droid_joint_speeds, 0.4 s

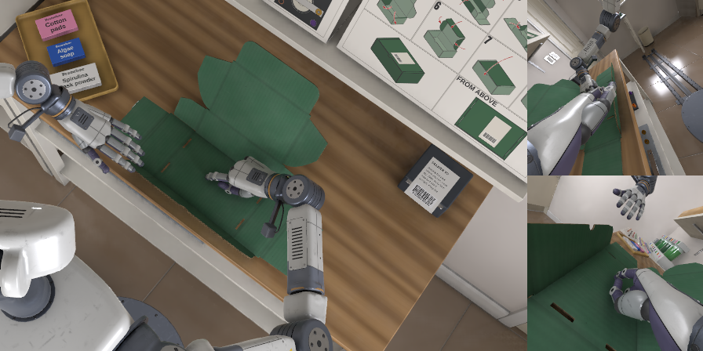R joints 40 28 -55 76 100 -63 -76, 507 -42 851, -3 29 -96, -12 95 29, 0, tips 32 79 94, 29 109 122, 5 41 64, -10 37 59, -22 38 54. L joints 48 80 -74 123 109 -40 -59, 364 218 952, 3 -15 -99, -16 97 -16, 25, tips 58 -103 74, 26 -139 101, 4 -145 109, -17 -136 106, -41 -119 89. Torso joints 776. Base. Camera 64 -320 2385, 31 15 -94, 60 -80 7

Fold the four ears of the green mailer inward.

[0.00, 0.00, 0.00, 0.00, 0.00, 0.00, 0.00, 1.00, 0.000, 0.000, 0.000, 0.000, 0.000, 0.000, 0.000, 0.000, 0.000, 0.000, 0.000, 0.000, 0.000, 0.000, 0.000, 0.00, 0.00, 0.00, 0.00, 0.00, 0.00, 0.00, 1.00, -0.066, 0.051, 0.042, 0.005, 0.060, 0.041, 0.002, 0.240, -0.119, 0.016, 0.245, -0.114, 0.042, 0.211, -0.075, 0.000, 0.000, 0.000, 0.000]
